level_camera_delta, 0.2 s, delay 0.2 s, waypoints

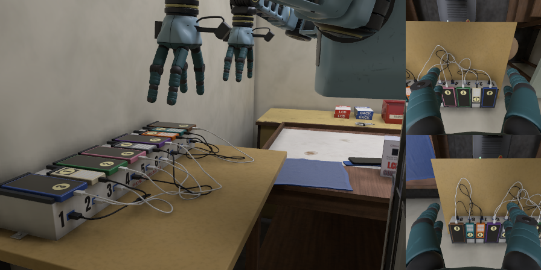R 103 74 1017, -6 100 3, -36 0 -93, 112, tips 19 -66 131, 19 66 131, -19 66 131, -19 -66 131. L -46 76 642, -7 100 3, -36 1 -93, 112, tips 19 66 131, 19 -66 131, -19 -67 131, -19 67 131. Base. Camera 1199, 0 24 97, 100 1 0

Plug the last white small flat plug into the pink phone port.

R499500501499500500500i500500500m500500500r500500500 L504496502499500500500t500499500i500500500m500500500r500499500 B500500500
